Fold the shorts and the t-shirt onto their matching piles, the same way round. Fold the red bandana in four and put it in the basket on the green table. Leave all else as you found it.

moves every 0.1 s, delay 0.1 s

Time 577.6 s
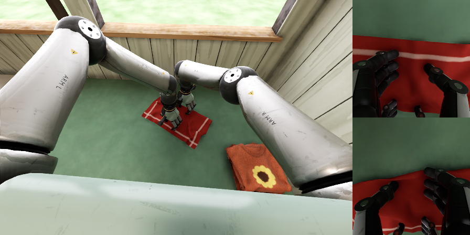C557 R514672376500600500582500443046t500468645i523531647m500531646r477531646e544567314 L493674348500600499418500558045t500532645i523469646m500469647r477469647e448545326 E505557

hold
Li500499500
Rm500500501
R501502497t500502500i500498500m500498500r500499500 Lt500498500i500501500m500502500r500502500
Rt500505500i500495500m500495500r500496500 Lt500495500i500505500m500505500r500505500
hold
Rt500505500i500495500m500495500r500495500 L500501499t500495500i500505500m500505500r500505500
Rt500505500i500495500m500495500r500496500 Lt500495500i500505500m500505500r500505500
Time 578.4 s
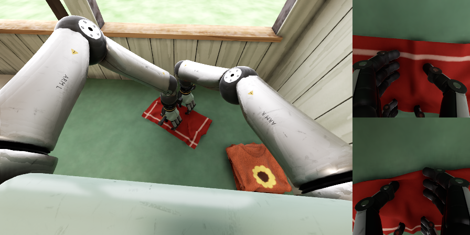C557 R514672376500600500582500443041t500469645i523528647m500528646r477528646e544567314 L493674348500600500418500558041t500530645i523472646m500472647r477472646e448545326 E505557

Rt500505500i500495500m500495500r500496500 L500502499t500495500i500504500m500505500r500505500
Rt500505500i500495500m500495500r500496500 Lt500495500i500504500m500505500r500505500
Rt500505500i500495500m500495500r500496500 Lt500495500i500504500m500505500r500505500
Rt500505500i500495500m500495500r500496500 Lt500495500i500504500m500505500r500505500
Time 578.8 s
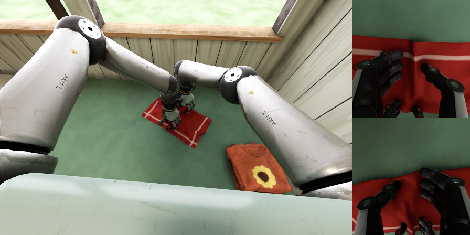C557 R514672376500600500582500443034t500473645i523523647m500524646r477525646e544567314 L493674348500600500418500557032t500526645i523476646m500476647r477477646e448545326 E505557

R502503497t500505500i500495500m500495500r500496500 Lt500495500i500504500m500505500r500505500
Rt500505500i500495500m500496500r500496500 Lt500495500i500504500m500505500r500505500
Ri500495500m500496500r500496500 Lt500495500i500504500m500505500r500505500
R502502496t500504500i500495500m500496500r500496500 L500502498500500500500t500495500i500504500m500505500r500505500
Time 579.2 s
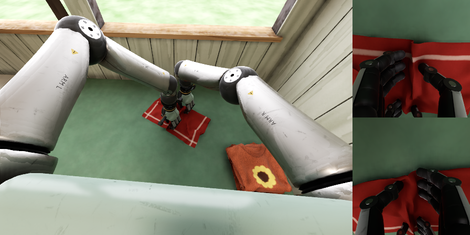C557 R514672376500600500582500443024t500477645i523518647m500519646r477520646e544567314 L493674348500600500418500558023t500522645i523481646m500482647r477482646e448545326 E505557

Rt500504500i500495500m500496500r500496500 Lt500495500i500504500m500505500r500505500
Rt500504500i500495500m500496500r500496500 L500502499t500495500i500504500m500505500r500505500
R501503497t500504500i500495500m500496500r500496500 Lt500495500i500504500m500505500r500505500
Rt500504500i500495500m500496500r500496500 Lt500495500i500504500m500505500r500505500
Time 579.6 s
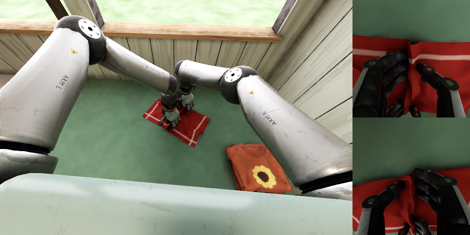C557 R514672376500600500582500443015t500481645i523512647m500514646r477515646e544567314 L493674348500600500418500558013t500517645i523486646m500487647r477487647e448545326 E505557

Rt500504500i500495500m500496500r500496500 Lt500495500i500504501m500506500r500505500
R502502497i500495500m500496500r500496500 L500502499t500495500i500504501m500506500r500505500
Rt500504500i500495500m500496500r500496500 Lt500500499i500505500m500506500r500506500
Ri500495500m500496500r500496500 Lt500501500i500506500m500507500r500506500
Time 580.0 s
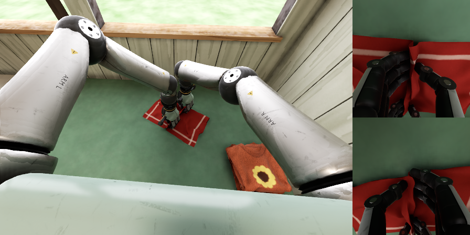C557 R514673376500600500582500443008t500485644i523507647m500510646r477511646e544567314 L493674348500600500418500558006t500514645i523489647m500490647r477492647e448545326 E505557

R501503497t500504500i500495500m500496500r500496500 L500502499i500506499m500507499r500506499
Rm500496500r500496500 Li500506500m500502499
R501502497t500504500m500495500r500496500 Li500506500
Rt500499500r500496500 Lt500491496i500503498m500506497r500504498
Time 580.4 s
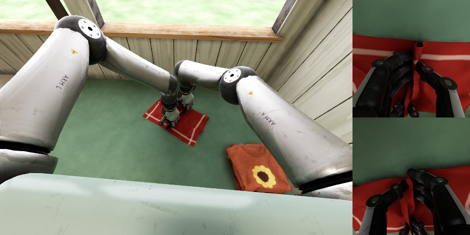C557 R514672376500600500582500443002t500487645i523502647m500507647r477507646e543567314 L493674348500600500418500558003t500516646i523496647m500495648r477498647e448545326 E505557

Rm500499500r500495500 Lt500481491i500507495m500512495r500509495
Rr500495500 Lt500473485i500511493m500517492r500513493
Rt500507497i500496498m500496498r500498498 Lt500472485i500511494m500517492r500513493
Rt500518493i500491496m500490496r500493496 Lt500473485m500518492
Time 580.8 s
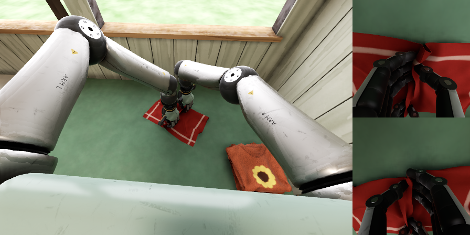C557 R514672376500600500582500443002t500486645i523501647m500506647r477503647e544567314 L493674348500600500418500557001t500513644i523500644m500494647r477502645e448545326 E505557

Rt500527486i500487493m500485493r500489493 L500502498
Rt500527485i500487493m500484493r500488494 Lt500475486r500509495
hold
Ri500496497
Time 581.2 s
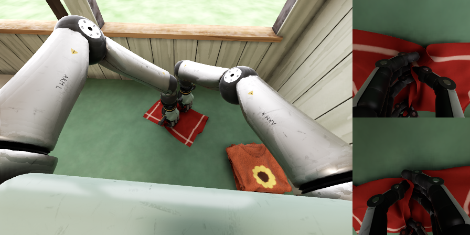C557 R514672375500600500582500443000t500489644i523491642m500507647r477501645e544567314 L493674348500600500418500558000t500511644i523505642m500493648r477504644e448544326 E505557

Ri500499499 L500502498i500504498
hold
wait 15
R502499497 L500499498
R502495497 L500495498e493502501
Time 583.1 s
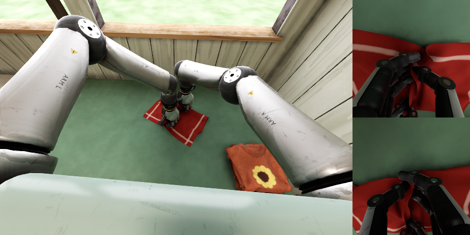C557 R514672375500600500582500443000t500489644i523488640m500507647r477500645e544567314 L493674348500600500418500558000t500511643i523506642m500493648r477504644e448544326 E505557

R502490498 L500490498e488503501
R501485499t500522487m500480491 L500486498m500522490e489502500
R501482498i500499500 L500483497i500502499e488500500
R502479498 L500480498e486499500
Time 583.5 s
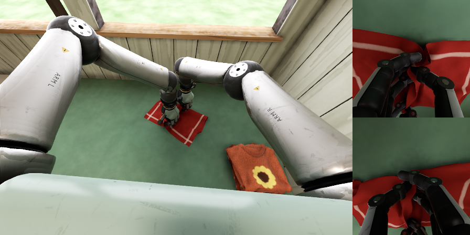C557 R514668375500600500582500443000t500492643i523487640m500510648r477500645e546563314 L493669347500600500418500558000t500507642i523508641m500491649r477505644e444544325 E505557

R502479499 L500481499m500523489r500509495e488499500
R501480499 L500482498500500500500
R502479499 L500480498
R502480498 L500481498
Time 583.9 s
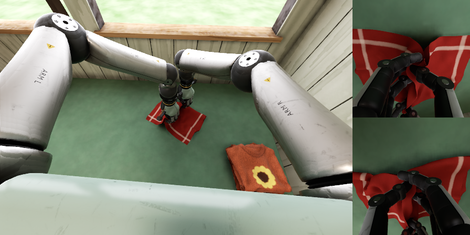C557 R514660375500600500582500443000t500492643i523487640m500510648r477500645e549558315 L493661347500600500418500558000t500506642i523509640m500490649r477505644e439543325 E505557

R502479499 L500481498
R502479499 L500481499
R502479499 L500480499
R502480499 L499480498
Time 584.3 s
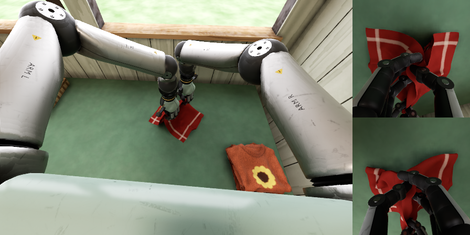C557 R514652375500600500582500443000t500492643i523487640m500510648r477500645e552552316 L493653347500600500418500558000t500506642i523509640m500490649r477505644e436538324 E505557

R502480499 L499480498
R501480499500501500500 L500481498
R501479500 L500481499
R502479499 L500481498e502488497
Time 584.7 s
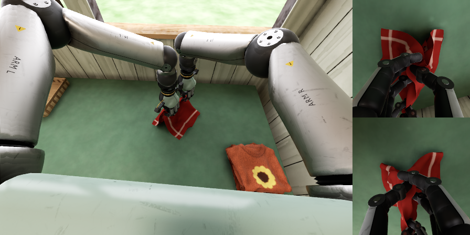C557 R514645375500600500582500443000t500492643i523487640m500510648r477500645e553546316 L493646347500600500418500558000t500506642i523509640m500490649r477505644e434533323 E505557

R502480499 L500481498
R502480499 L500480498
R502479500 L500480499
R502479499 L500481498
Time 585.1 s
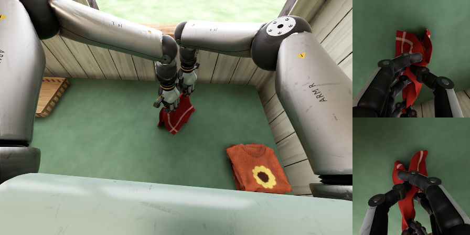C557 R514635375500600500582500442000t500492643i523487640m500510648r477500645e555541316 L493636347500600500418500558000t500506642i523509640m500490649r477505644e433527322 E505557

R502479499 L500481498
R502480499 L499481498
R502480499 L500480498
R501479499 L500481498
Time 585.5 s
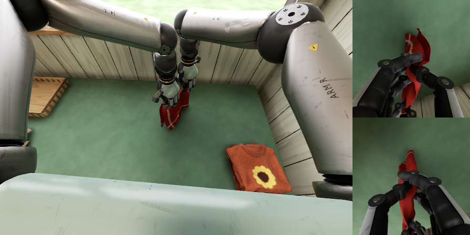C557 R514628375500600500582500442000t500492643i523487640m500510648r477500645e555536315 L493629347500600500418500558000t500506642i523509640m500490649r477505644e432523320 E505557

R502479500 L500480498
R502480500e494486496 L500481498e502488495
R502480499 L500481498
R502479499 L500481498
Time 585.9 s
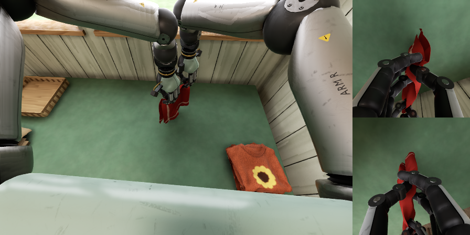C557 R514620375500600500582500443000t500492643i523487640m500510648r477500645e555530314 L493621347500600500418500558000t500506642i523509640m500490649r477505644e431517318 E505557

R502482499 L499483498
R502485499 L499486498
R502488500 L500489498
R502492500 L500493498
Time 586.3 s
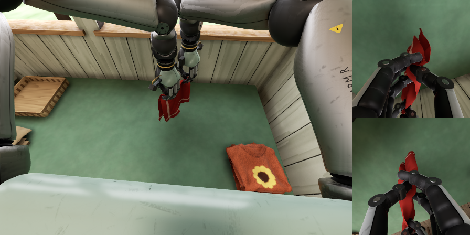C557 R514612375500600500582500443000t500492643i523487640m500510648r477500645e554525312 L493613348500600500418500558000t500506642i523509640m500490649r477505644e430513316 E505557

L500496498
hold
hold
R502498499
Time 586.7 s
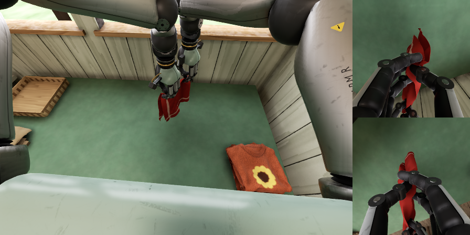C557 R514611375500600500582500443000t500492643i523487640m500510648r477500645e554525312 L493612347500600500418500558000t500506642i523509640m500490649r477505644e430512315 E505557

hold
hold
hold
hold
hold
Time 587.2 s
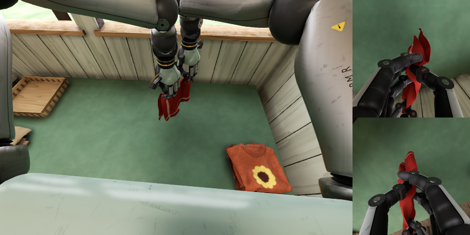C557 R514611374500600500582500443000t500492643i523487640m500510648r477500645e554524312 L493612347500600500418500558000t500506642i523509640m500490649r477505644e430512315 E505557

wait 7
R502498501501502500500 L498500501501502501500
R502498501502505501500 L496499503502504501500
R502498502503507501500 L493498506503506501500
R502497502504509501500e506498500 L492498508504508501500
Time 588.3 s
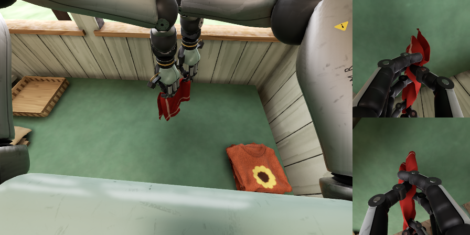C557 R514610375500600501580501440000t500492643i523487640m500510648r477500645e555524312 L492612348500600501420499560000t500506642i523509640m500490649r477505644e431512315 E505557

R501497503505510501500 L490497510504510502500
R501496503505511502500e507495499 L489497511505511502500
R500496503505512502500e507498499 L489498512505511502500
R500496503506512501500 L490497512505511502500r500509495
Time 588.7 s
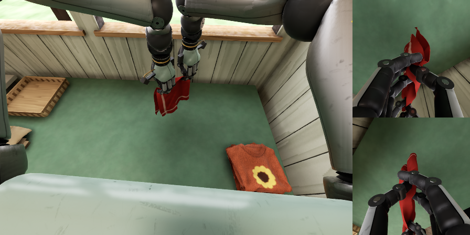C557 R513609377498600508569507428000t500492643i523487640m500510648r477500645e559523312 L488611354498600508431493572000t500506642i523509640m500490649r477504644e429510314 E505557

R500497502505513501500 L489497513506512502500
R499497502505513502500 L489497513506512502500
R499497502505512502500 L490497513505511502500
R499497502505512502500 L490497514505511502500t500481489
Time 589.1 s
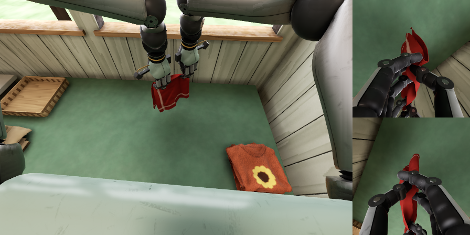C557 R512608378497599516555514418000t500493643i523487640m500510648r477500645e562522312 L483610360497599516445485582000t500506642i523509640m500490649r477504644e427509313 E505557

R499497502506512502500 L490497514506512502500
R498497501506512501500 L491497514506512502500e496496497
R498496501505512501500 L491496514505511502500
R498497501505512502500m500479490 L491496514505511501500e492504500
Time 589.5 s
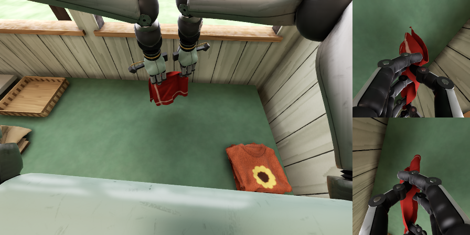C557 R511607380498597523542521412000t500493643i523487640m500510649r477500645e565523312 L480609366498597523458478588000t500506642i523509640m500490649r477504644e425507311 E505557

R498497501505512502500 L492497514506511501500e487510502
R497497501505512502500 L492497514506512502500e490508502
R496497501505512501500 L491497515505512502500
R496497501505511501500 L492497515505511502500
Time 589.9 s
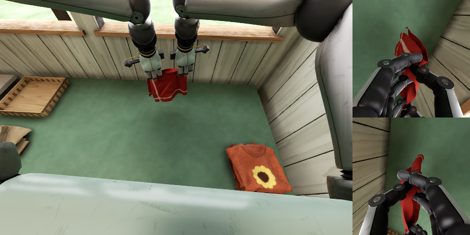C557 R509606381500595531523530407000t500493642i523487640m500510649r477499645e565523312 L476608373500595531477470593000t500506642i523509640m500490649r477505644e420509311 E505557

R496497501505512502500 L492497515506511502500
R496497500505512502500e491498499 L493496515506511501500e490507500
R495497500505511502500e487494498 L494496515506512501500e488511502
R494496501505511501500e487496499 L493497515506512502500e490510502
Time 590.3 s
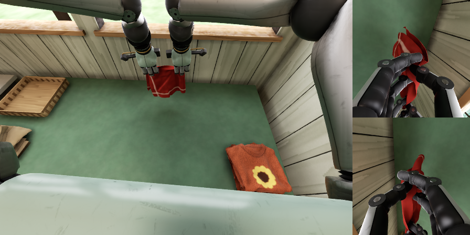C557 R507605382503593536508536407000t500493642i523487640m500510649r477499645e562522312 L473607379503593536491464593000t500506642i523509640m500490649r477505644e416510310 E505557

R494497501505512502500e487500500 L493496515505511502500
R494498501505512502500e487503500 L494497515505511502500
R496497500505510501500e486500499 L496497513505511501500e491509501
R496497500504509501500e485496498 L497496511505509501500e489513502
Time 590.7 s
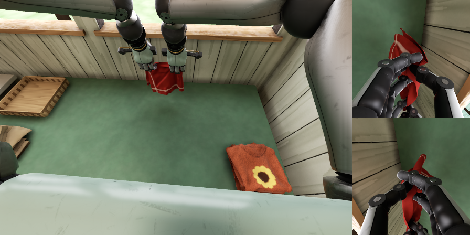C557 R504604383508590542491543410000t500493642i523487640m500510649r477499645e557521311 L471606386507590542508457590000t500506642i523509640m500490649r477505644e413512310 E505557

R496497500503508501500e487498498 L496497509504507501500
R497498500503506501500e490501499 L497498507503506501500
R499498500502505501500 L499498505503505501500
R500498499501503501500 L500498503502503500500
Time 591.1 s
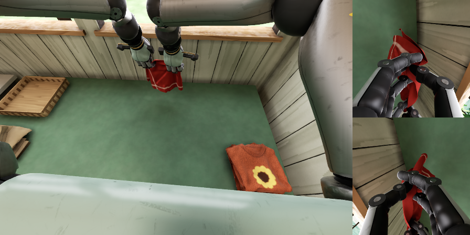C557 R502604384512588546479547414000t500494642i523487640m500510649r477499645e553520310 L469605391512588546521453586000t500506642i523509640m500490649r477505644e409515310 E505557

L500498501
hold
hold
L501499499
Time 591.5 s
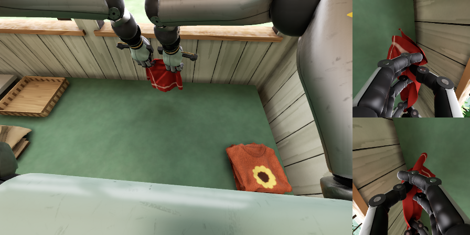C557 R502603384512588546477548415000t500494642i523487640m500510649r477499645e551520310 L469605392513588547522452585000t500506642i523509640m500490649r477505644e408516310 E505557

hold
hold
hold
hold
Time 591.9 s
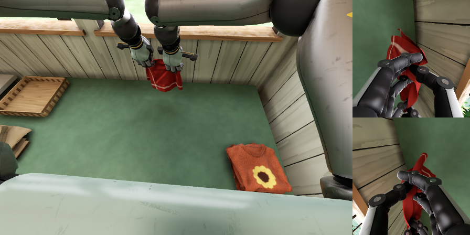C557 R502603384512588546477548415000t500494642i523487640m500510649r477499645e551520310 L469605392513588547522452585000t500506642i523509640m500490649r477505644e408516310 E505557

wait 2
B500501500
B500504501
B501509501
B502515502
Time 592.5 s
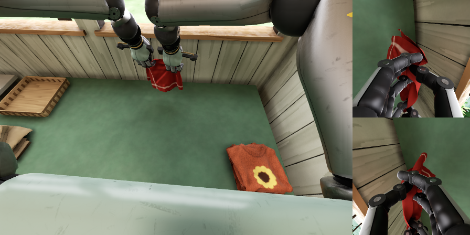C557 R502603384512588546477547415000t500494642i523487640m500510649r477499645e551520310 L469605392512588547522452585000t500506642i523509640m500490649r477505644e408516310 E505557

L498499499500500500500 B502521503
B502526504
B503531505
B504536506
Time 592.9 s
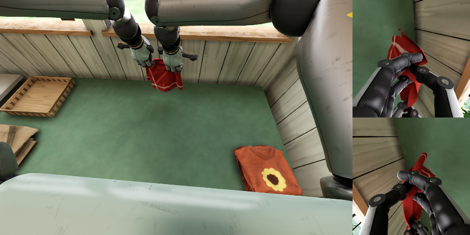C557 R502603384512588546477547415000t500494642i523487640m500510649r477499645e553520310 L469605392512588547522452585000t500506642i523509640m500490649r477505644e410516310 E505557

B504541506
B504545506
B504549507
B505553508
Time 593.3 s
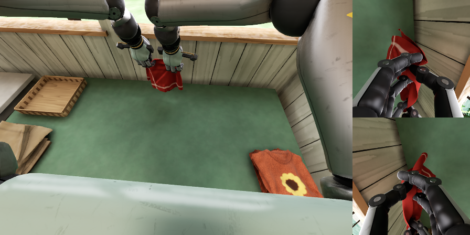C557 R502603384512588546477547415000t500494642i523487640m500510649r477499645e554520309 L469605392512588547522452585000t500506642i523509640m500490649r477505644e411516310 E505557

B505556509
B506558509
B506561510
R502499498501501500500 B506564510
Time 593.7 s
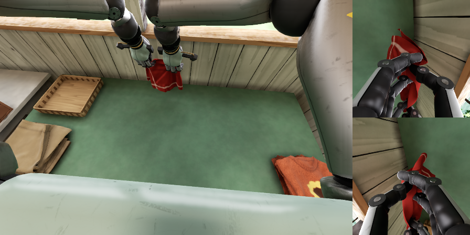C557 R502603384512588546478548415000t500494642i523487640m500510649r477499645e555520309 L469605392512588547522452585000t500506642i523509640m500490649r477505644e412516310 E505557

B506565510
B506566510
R502499499500500500500 B506568510
B506569510
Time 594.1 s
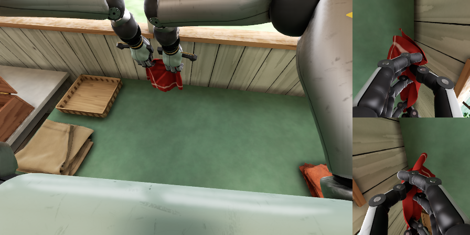C557 R502603384513588546477548415000t500494642i523487640m500510649r477499645e555520309 L469605392512588547522452585000t500506642i523509640m500490649r477505644e412516309 E505557

B506568510
R501499498 B506568511
B506566510
B506566510
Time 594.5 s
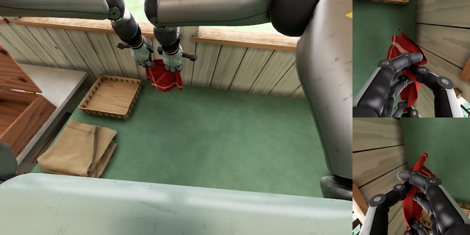C557 R502603384513588546477548415000t500494642i523487640m500510649r477499645e555520309 L469605392512588547522452585000t500506642i523509640m500490649r477505644e413516309 E505557

B506563510
B506561509
B505557508
B505554508
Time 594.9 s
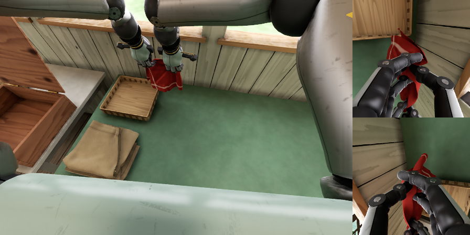C557 R502603384513588546477548415000t500494642i523487640m500510649r477499645e555520309 L469605392512588547522452585000t500506642i523509640m500490649r477505644e412516309 E505557

B505549508
B505547508
B504543506
B503538505
